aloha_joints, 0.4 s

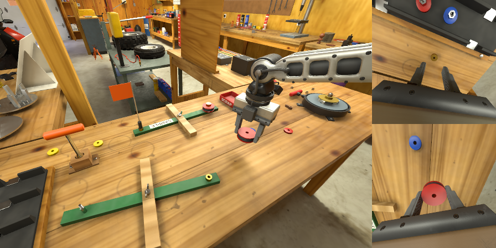R joints 111 30 -123 82 -68 72 -95, 518 -180 78, 1 0 -100, -67 -75 0, 54. L joints 115 84 -117 60 -87 89 13, 350 656 82, 0 0 -100, -62 79 0, 41. Torso joints 387. Base. Camera 127 3 413, 79 3 -61, 3 -100 0
[2.012, 1.465, -2.050, 1.041, -1.513, 1.561, 0.228, 0.37, 1.941, 0.521, -2.140, 1.430, -1.188, 1.259, -1.657, 0.50, 0.387, 0.000, 0.000, 0.000]

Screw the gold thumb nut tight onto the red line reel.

[2.012, 1.465, -2.056, 1.040, -1.510, 1.558, 0.402, 0.37, 1.998, 0.526, -2.105, 1.417, -1.154, 1.341, -1.671, 0.40, 0.388, 0.000, 0.000, 0.000]
